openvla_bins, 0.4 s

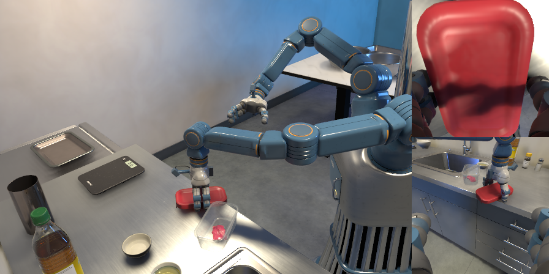R 160 -71 1351, -36 68 -64, -91 -11 40, 110, tips 0 -67 116, 15 66 117, -15 66 117. L -20 192 1192, 3 91 41, -11 -40 91, 102, tips 0 64 116, 15 -61 118, -15 -61 118. Camera 751, -10 -88 -47

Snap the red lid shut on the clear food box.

128 128 128 128 128 128 245 128 128 128 128 128 128 128 128 128 128 128 128 128 128 128 172 128 114 129 128 139 128 128 139 128
